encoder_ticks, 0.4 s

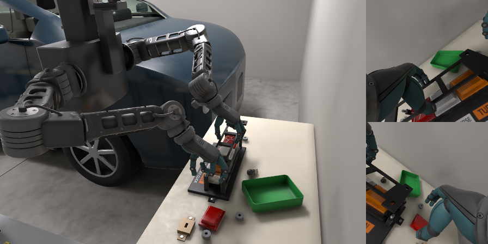R joints 94 60 -102 113 54 -61 65, 569 -239 1000, 2 -1 -100, 100 1 2, 72, tips 15 3 124, 24 90 125, 6 90 125, -10 40 66. L joints 103 18 -112 96 61 -67 88, 578 -3 998, 0 4 -100, -100 0 0, 53, tips 15 -12 124, 24 -80 125, 7 -80 125, -10 -43 56. Torso joints 369. Base. Camera 770 -866 1517, -36 82 -45, 93 37 -6
3113,2726,887,3336,2658,1350,2782,72,15,3,124,24,90,125,6,90,125,-10,40,66,3218,2248,774,3139,2746,1284,3048,53,15,-12,124,24,-80,125,7,-80,125,-10,-43,56,369,0,0,2048

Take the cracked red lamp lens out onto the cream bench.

3096,2552,894,3309,2615,1274,2922,72,15,3,124,25,91,125,5,91,125,-10,40,66,3224,2391,744,3123,2754,1374,2912,38,16,-28,122,23,-71,124,7,-71,123,-10,-43,56,372,0,0,2048
